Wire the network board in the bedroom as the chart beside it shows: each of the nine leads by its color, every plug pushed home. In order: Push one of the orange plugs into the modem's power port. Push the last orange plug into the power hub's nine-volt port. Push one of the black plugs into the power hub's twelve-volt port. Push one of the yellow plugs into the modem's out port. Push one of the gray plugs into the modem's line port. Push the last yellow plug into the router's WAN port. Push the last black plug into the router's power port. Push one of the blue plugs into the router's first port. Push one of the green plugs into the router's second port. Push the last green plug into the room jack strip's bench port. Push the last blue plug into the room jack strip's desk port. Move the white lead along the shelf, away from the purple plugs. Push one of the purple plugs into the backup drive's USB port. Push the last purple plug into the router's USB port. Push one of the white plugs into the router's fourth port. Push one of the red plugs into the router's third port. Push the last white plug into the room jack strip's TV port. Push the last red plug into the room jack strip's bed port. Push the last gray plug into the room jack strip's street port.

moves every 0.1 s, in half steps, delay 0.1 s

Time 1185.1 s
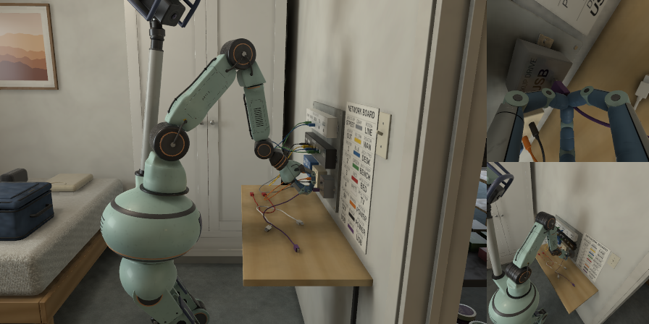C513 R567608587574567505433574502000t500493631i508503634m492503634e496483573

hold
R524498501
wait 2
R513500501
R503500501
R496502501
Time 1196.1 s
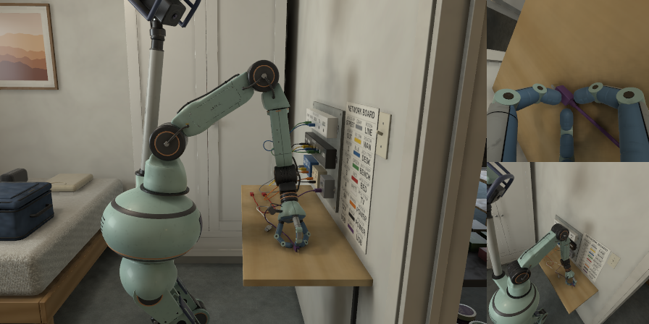C513 R544635521510580441488560579021t500482632i517507632m483508633e516501558

R501512504i495500500m505499500
Ri495500501m505499500
R501512502i495501501m505500500
Rt500501500i495501501m505500500
Ri499503500m505500500
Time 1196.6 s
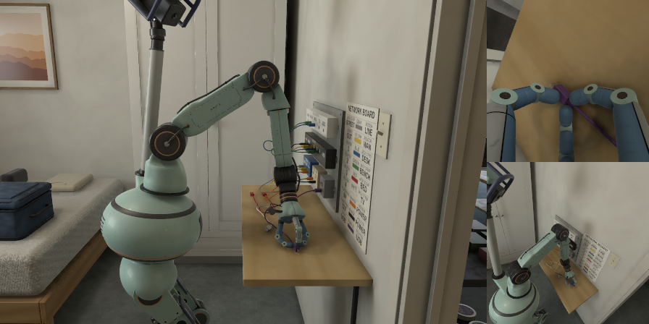C513 R544636522510580440487561579015t500479633i512503632m488504632e517501559

R502510499m505500501
R502506499i498503500m501502500
R502498499t500505498i493500498m505500497
R501484497
R502468499t500505498
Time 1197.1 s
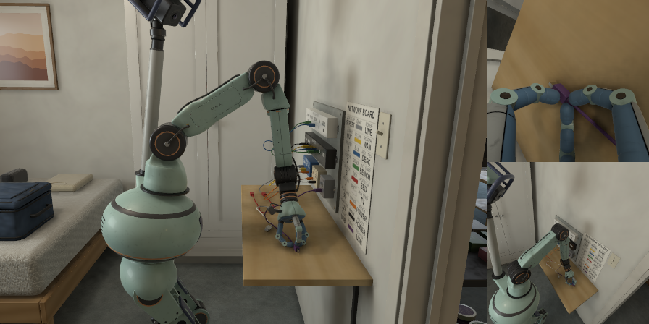C513 R544635522510580440487561579010t500481632i510504632m492504632e516501559

R500458500t500503499i494498497m506498497
R498458501t500503499i493498496m507497496
R498468501t500503499i492497495
R500480500t500504499i491497495m508497495
Ri490497494m509496494
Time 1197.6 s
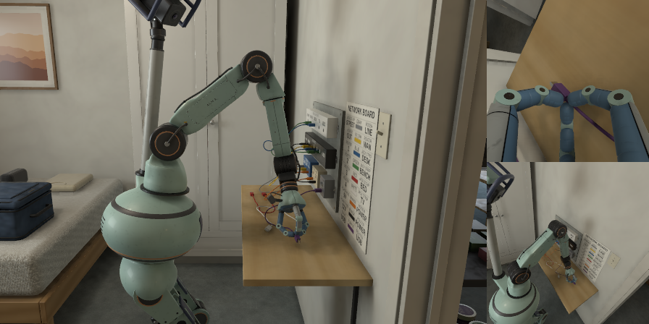C513 R544626522510580440488561579006t500485630i510503633m492503632e511494559

R500498500t500504499i489496493m510496493
Rt500504498i488495492m512495492
Rt500505498i487495491m512495491
R501496502498500501500i487494490m513494490
R502480513495492503500t500504499i486496490m514495490
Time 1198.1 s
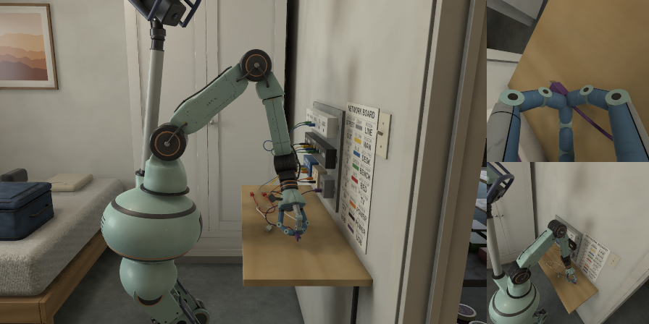C513 R544625522510579440487561578002t500489629i509501633m492501633e510493559

R501458531489482505500t500504498i485495489m515495489
R498436552481470510500t500505498i484495489m516494489
R499422570475460517500t500505497i483495488m517494488
R499424578471454522500t500506497i482494487m518494487
R498436580469452523500t500507495i481494485m519493485
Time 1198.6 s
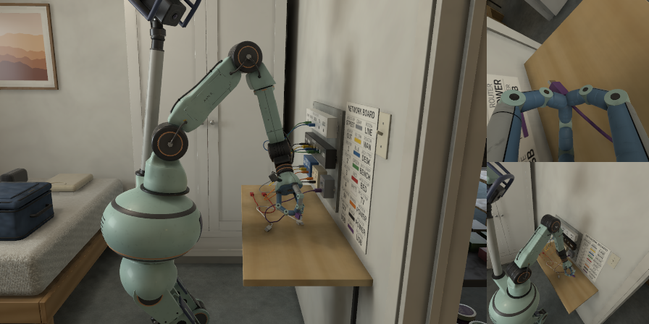C513 R544610534519571432463569562002t500490630i509500633m492501633e502486567

R498448580468452524500t500508495
R496458577466454525500i480493483m520492483
R496462577464456526500t500509494i479493483m521492483
R498466576464456526500i479492482m522492482
R499468575463458527500
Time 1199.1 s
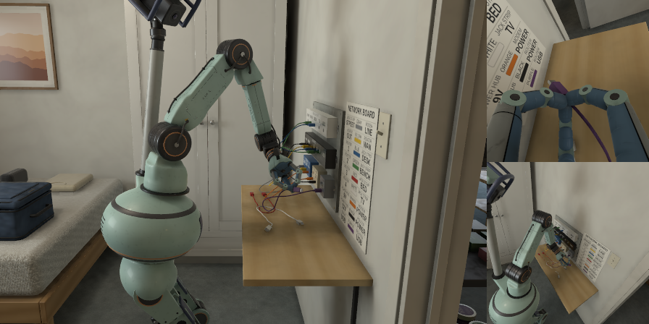C513 R544596555536555425429568516001t500490630i509500634m492500634e493482580

R498470573460458527500i478492482m522491482
R500474569459460525500t500510493
R505474566457462522500
R512476562456464520500i478492481m522491481
R517478558451466520500
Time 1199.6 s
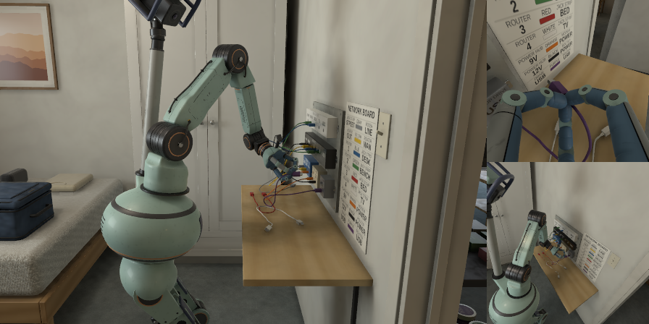C513 R545588574554536424419545464001t500490631i508500634m493500634e489485592

R526478550449468517500
R536478543447470511500
R546480537447474506500
R551482531449478503500
R551486519466486499500
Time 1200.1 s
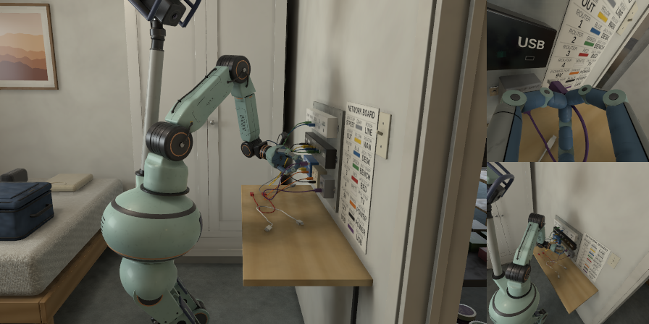C513 R555581587571508430429509430001t500490631i508500634m493500634e491494602

R543494507484494498500
R527498501494496499500
hold
hold
hold
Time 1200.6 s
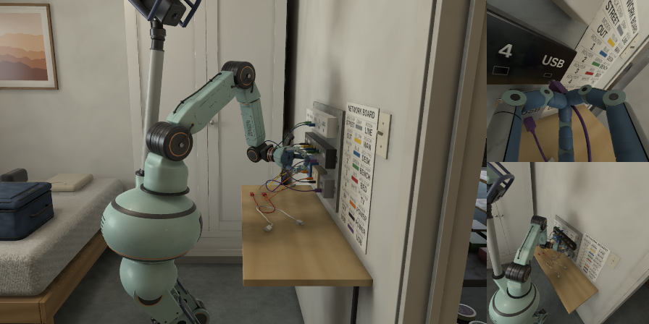C513 R563579589574500433433501426001t500490631i508500634m493500634e496500603

hold
R506500498501504502500
R511500498503506501500
R512500499503506501500
R512500499502506503500
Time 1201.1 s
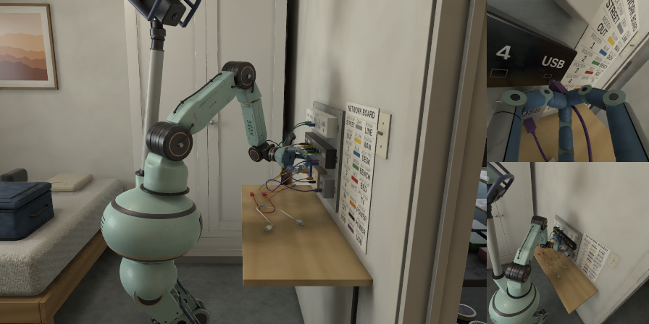C513 R564580588572501431431501428001t500490631i508500634m493500634e496500602

R509500499501504502500
R507498500
R506498501
R506500501
R507500500
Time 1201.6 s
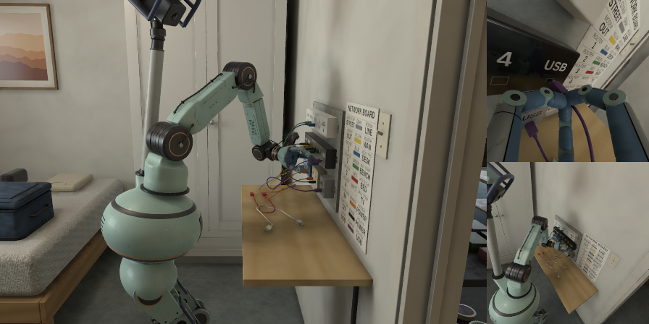C513 R566579588570502429429501430001t500490631i508500634m493500634e497500602

hold
R504500499
hold
hold
hold
R506500501500504500500
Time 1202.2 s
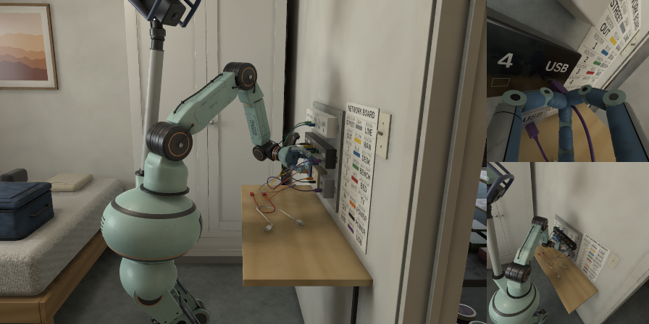C513 R567579588571502429429501430001t500490631i508500634m493500634e497501602

R507500503500506500500
R509500503
R513500501500502500500
R517500501
R518500502
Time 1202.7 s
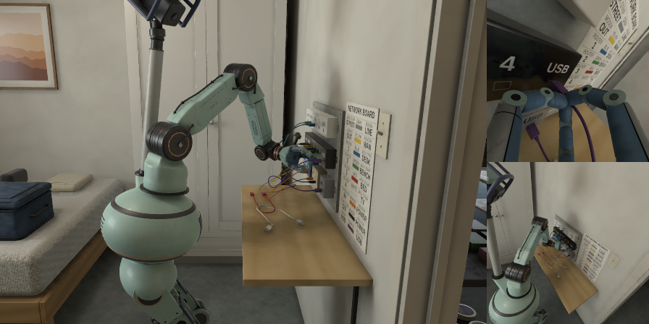C513 R567579589568502427427501432001t500491631i508500634m492501634e498502602

R520502501t500510493
R519502500
Rm523490480
R514500500i477490480
hold
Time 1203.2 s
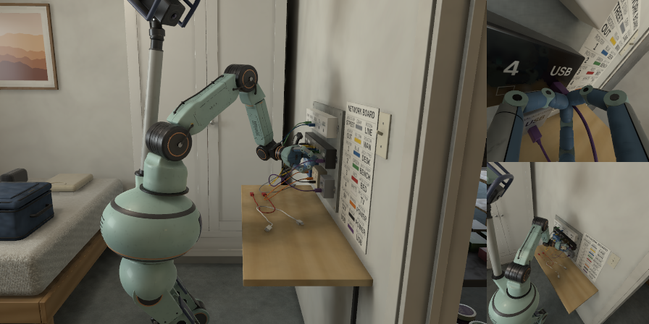C513 R569579589568502427427501432000t500492631i508502635m493502634e499503602

hold
hold
hold
hold
R504502499
R496502498
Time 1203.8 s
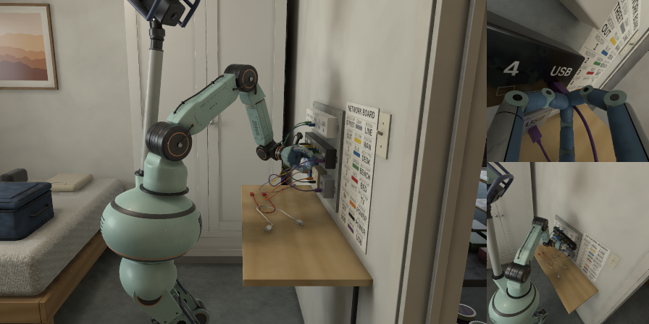C513 R569579589568502427427501432000t500492631i508502635m493502635e499502602

R493500497t500510492m523489480
R491500497
R492500498
hold
Rm523490479
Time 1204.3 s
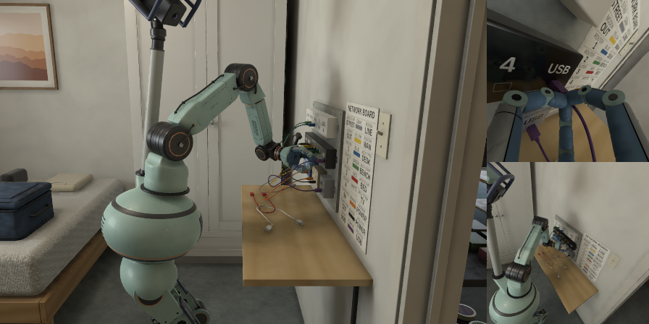C513 R568580589568502427427501432000t500491632i508500635m493500635e498502602

hold
Ri478491480
Rt500506494i485495486m515495486
Rt500496498i500503494m500503494
Rt500488500i510509497m489510497
Rt500488502i513511499m487511499
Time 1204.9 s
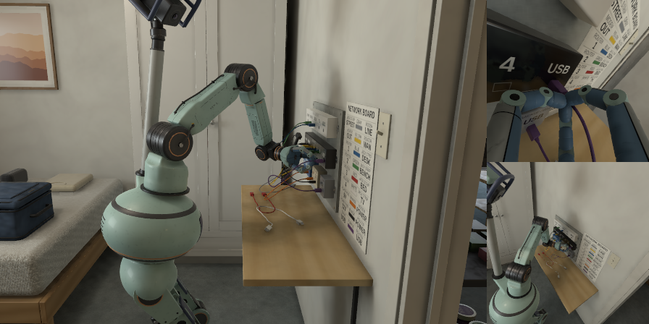C513 R568580589568502427427501432002t500489630i508500632m493501632e498502602

Ri512511501m487510501
Ri505505501m494504501
Rt500499500
hold
R498500501m501500500
R495500503
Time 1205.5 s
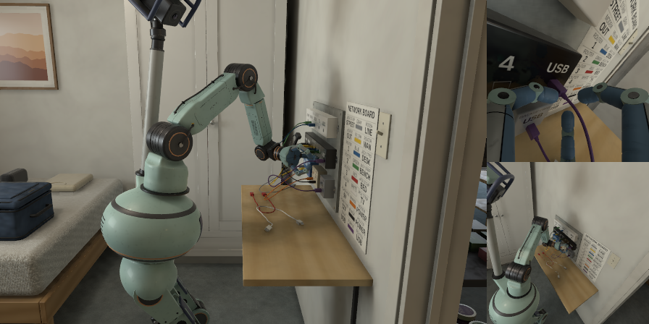C513 R567580589568502427427501432029t500478633i520511632m480511632e498502602

R477500515
R455500530504502499500
R427498531518508498500
R408496525536514496500
R406494507547524491500
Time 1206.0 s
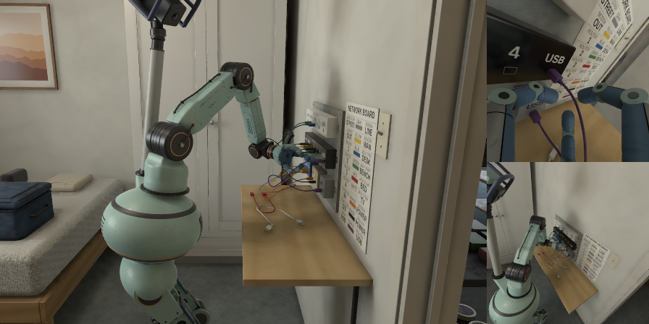C513 R558580594567506426425505434029t500478633i519511632m481511632e493499605

R416496486553530486500
R427502474553536482500
R435508467551540479500
R447520460548542478500
R457530454545544477500
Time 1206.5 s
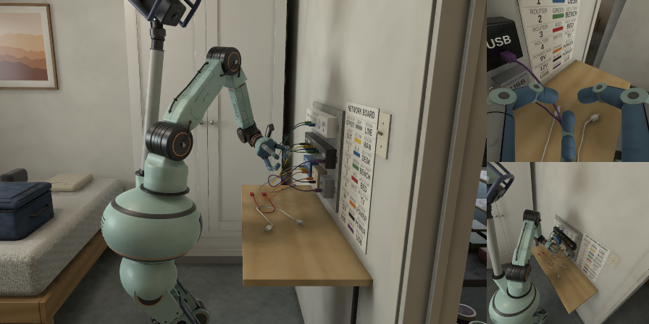C513 R535580590549533419416542466029t500478633i519511632m481511632e482486600

R467538447542546477500
R472546444539548476500
R480552444538548477500
R486554447538548477500
R493556450536550478500
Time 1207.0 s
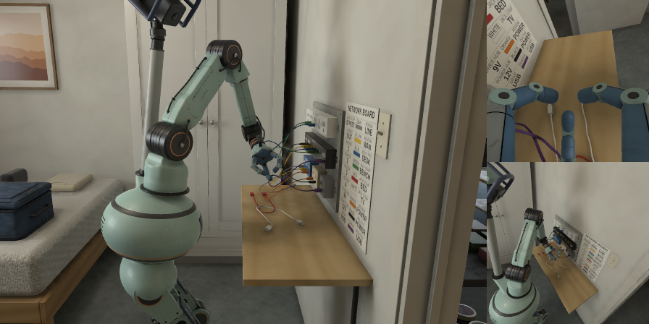C513 R526592576525556421426563522029t500478633i519511632m481511632e484482591

R498558453536552478500
R501560458533552478500
R506558465531552477500
R508560476528554477500
R509562484523554477500
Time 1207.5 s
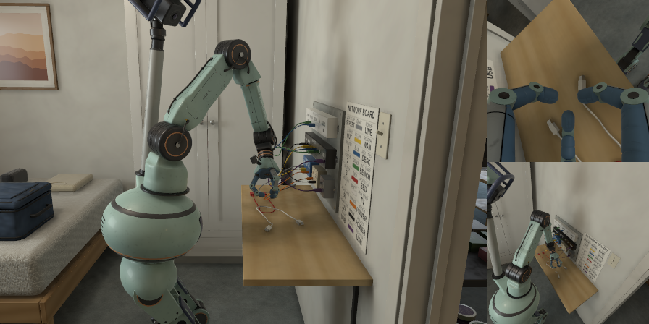C513 R525609564504576435463561570029t500478633i519511632m481511632e492483582

R510566493520556480500
R509562499515554483500
R508550502510542486500
R504534502506528491500
R501518502504514495500
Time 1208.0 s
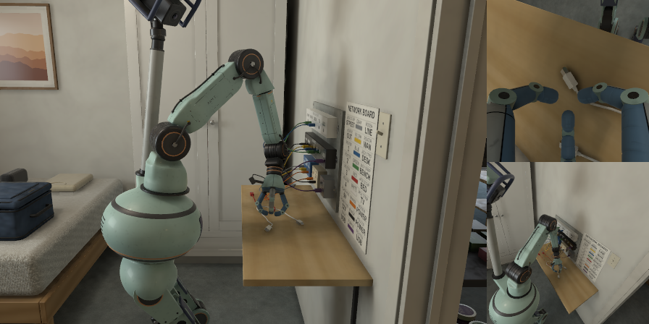C513 R527626563490586449512552585029t500478633i519511632m481511632e503491579

hold
hold
hold
R497508488500508500500
R493518476500516500500
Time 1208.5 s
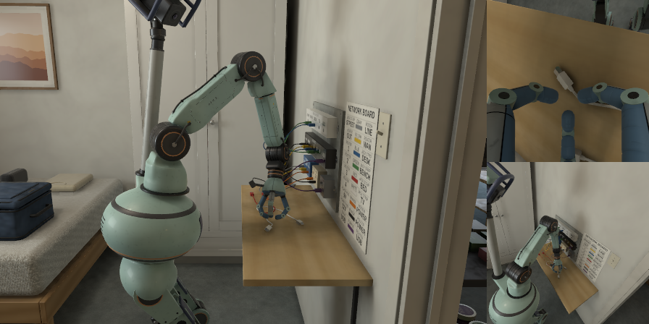C513 R527628563489587451519550585029t500478633i519511632m481511632e504493579

R495528477
R496534483500504500500
R497528492
R498518497
R500510500
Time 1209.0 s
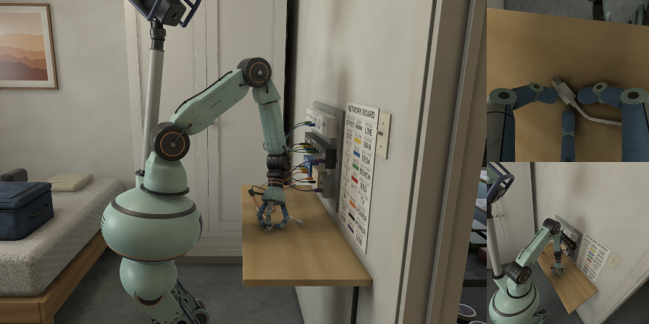C513 R525635558485587452525550583029t500478633i519511632m481511632e509498577

hold
hold
hold
R500506500t500505500i496499501m503498501
R501510502
